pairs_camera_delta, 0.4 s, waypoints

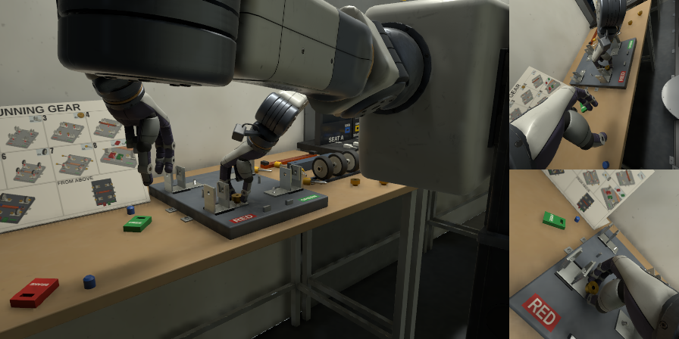R -40 62 919, 2 97 25, -78 -14 61, 19, tips 14 30 124, 23 64 125, 5 63 125, -10 41 56, -22 41 51. L -163 2 649, 2 97 26, -13 26 -96, 54, tips 15 -12 124, 24 -82 126, 6 -81 126, -10 -41 66, -21 -39 59. Base. Camera 1164, -2 -97 -25

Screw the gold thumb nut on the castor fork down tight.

R: position x=+0 y=+0 z=+1 rotation rx=+0.3 ry=+14.3 rz=+3.8 grip=-16 thumb thumb_x=+5 thumb_y=+33 thumb_z=-14 index index_x=-2 index_y=-16 index_z=-6 middle middle_x=+0 middle_y=-14 middle_z=-6 ring ring_x=+0 ring_y=+2 ring_z=-1 little little_x=+0 little_y=+0 little_z=+0 | L: position x=+0 y=+0 z=+0 grip=+1 thumb thumb_x=+0 thumb_y=+0 thumb_z=+0 index index_x=+0 index_y=+0 index_z=+0 middle middle_x=+0 middle_y=+0 middle_z=+0 ring ring_x=+0 ring_y=+0 ring_z=-1 little little_x=+0 little_y=+0 little_z=+0 | base forward=+0 left=+0 turn_left=+0.0
